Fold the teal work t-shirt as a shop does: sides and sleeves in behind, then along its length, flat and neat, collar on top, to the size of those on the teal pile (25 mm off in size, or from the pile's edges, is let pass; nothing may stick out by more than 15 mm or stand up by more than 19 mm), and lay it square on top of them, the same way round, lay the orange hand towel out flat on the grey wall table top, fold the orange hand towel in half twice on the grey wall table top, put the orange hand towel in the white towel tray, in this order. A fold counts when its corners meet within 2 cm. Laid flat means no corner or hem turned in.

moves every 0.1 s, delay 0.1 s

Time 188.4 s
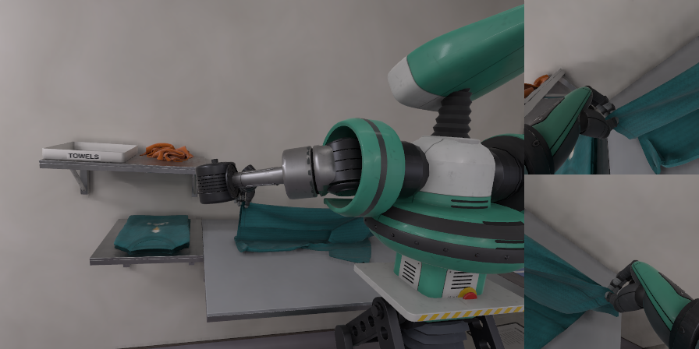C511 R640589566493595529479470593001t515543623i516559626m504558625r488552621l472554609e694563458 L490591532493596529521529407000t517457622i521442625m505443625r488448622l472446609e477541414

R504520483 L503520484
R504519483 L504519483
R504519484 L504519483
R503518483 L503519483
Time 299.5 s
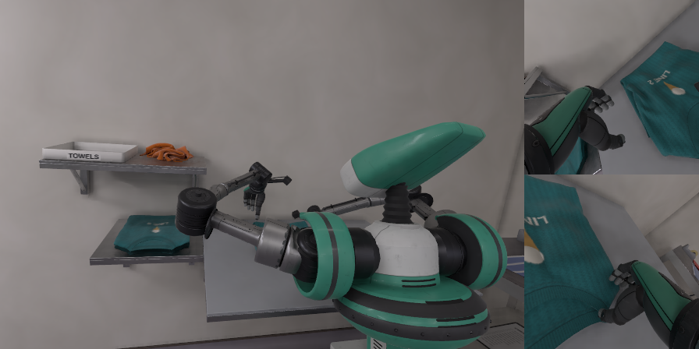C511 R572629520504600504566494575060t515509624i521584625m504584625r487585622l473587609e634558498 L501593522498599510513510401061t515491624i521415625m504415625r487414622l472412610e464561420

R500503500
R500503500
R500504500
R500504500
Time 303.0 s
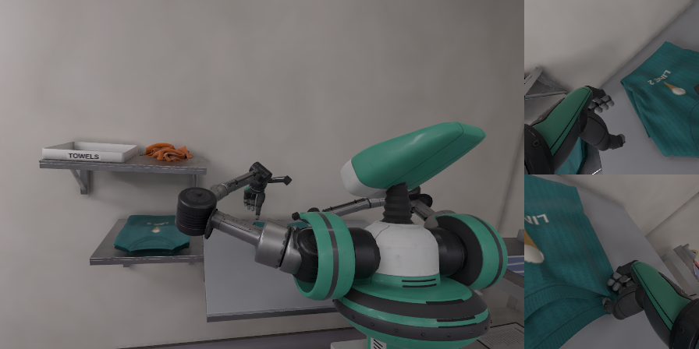C511 R572631520504600506567493574024t516531623i521571625m504568624r487566622l473568609e634560499 L501593522498599510513510401061t515491624i521415625m504415625r487414622l472412610e464561420

R500503498t502520492i499486496m500493498r500498500l500498500
Rt502518492i499486496m500493498r500497500l500497500
R500503499i500489497m500494499r500497500l500497500
Rt501513494i500488497m500495499r500497500l500497500
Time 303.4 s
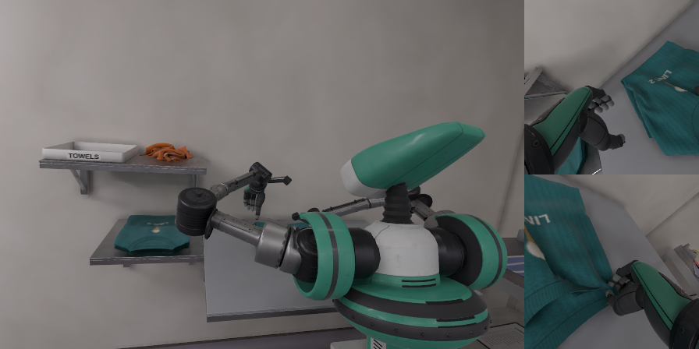C511 R572631520504600505566494574002t517545618i520562623m504562623r487563622l472566609e634560499 L501593522498599510513510401061t515491624i521415625m504415625r487414622l472412610e464561420

Rt501514494i500487497m500494499r500497500l500497500
Rr500497500l500497500
Rt501515493i500486496m500494498r500497500l500497500
Rt502517492i500485495m501493498r500497500l500497500
Rt502518492
Ri499484495m501492498
Rt501519491m500492497r500499500l500499500
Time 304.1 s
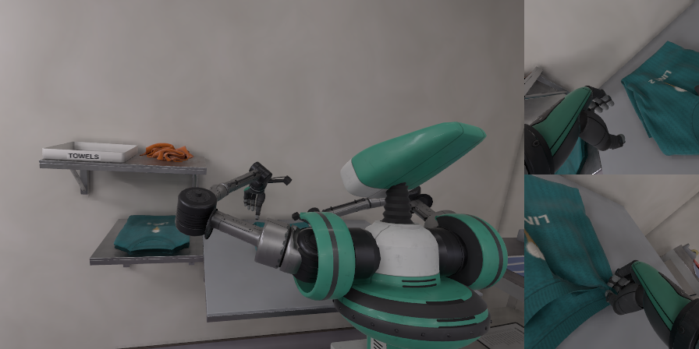C511 R572631520504600505567494574000t518545620i522561624m505559625r487557622l472559609e634560499 L501593522498599510513510401061t515491624i521415625m504415625r487414622l472412610e464561420

Ri499483494r500498500l500498500
Rt501520490i499482494m500491497
R500504500r500498500l500498500
Rt501521489
Ri498482493m500491496r500498500l500498500
Rt501522489
Ri499481493m501491496
hold
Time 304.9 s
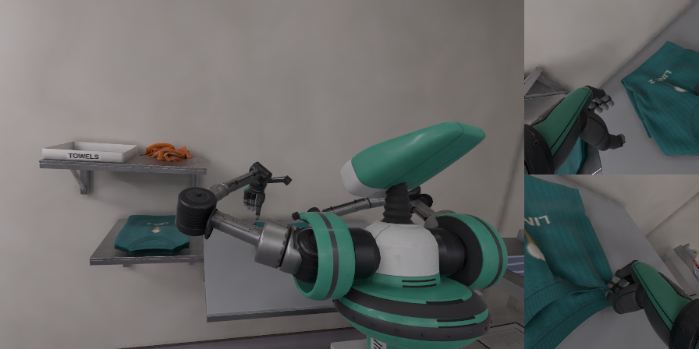C511 R572631520503600505566494574000t517545621i520560625m503557625r487553622l472555609e634560499 L501593522498599510513510401061t515491624i521415625m504415625r487414622l472412610e464561420

Rt502523489
Rm500490495r500499500
R500504500t502523488l500499500
R500501500t502523488i499480492m500489495
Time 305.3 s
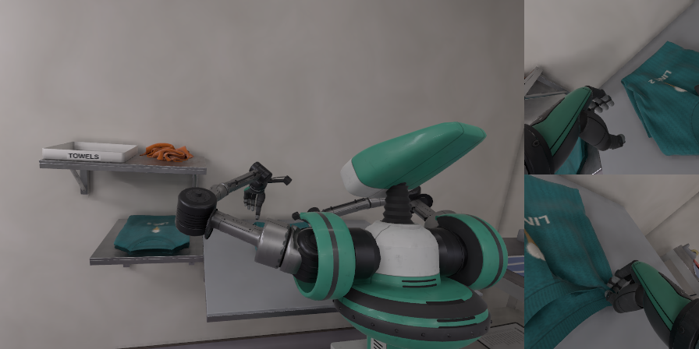C511 R572631520504600505566494574000t517545621i521561626m504558626r487553622l472555609e634560499 L501593522498599510513510401061t515491624i521415625m504415625r487414622l472412610e464561420

R500496501498499500500
R500487503t502524488
R500477505499498499500r500499500
R501468507500497499500e503478494
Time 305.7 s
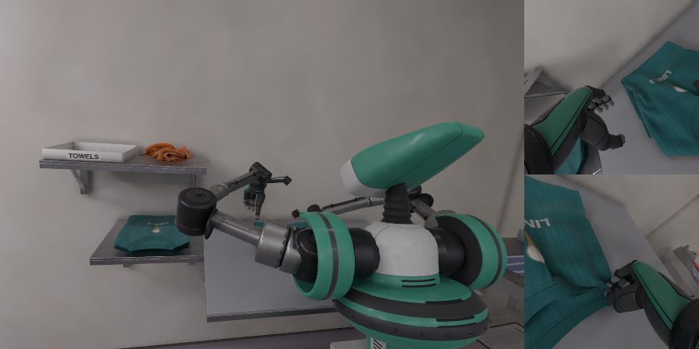C511 R572627520504600504566495575000t518545622i523561626m503557625r487552622l472554609e635559499 L501593522498599510513510401061t515491624i521415625m504415625r487414622l472412610e464561420

R501464510500496499500t501524487i497479492l501499500e504470491
R500462513501494499500m501489495e504471490
R500464515501493499500
R500467516502492499500i497478491
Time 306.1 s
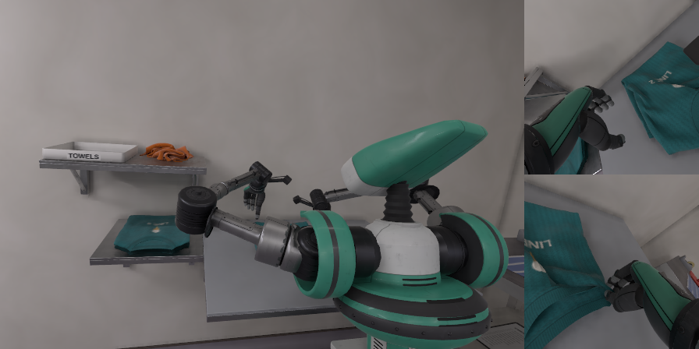C511 R572613525505600505560493580000t518545622i523561626m503556625r487551622l473553609e636549495 L501593522498599510513510401061t515491624i521415625m504415625r487414622l472412610e464560420

R500465519503491499500t501525487r500499500l500499500
R500468519504491498500
R500469519504491498500
R501471520504491498500e506488494
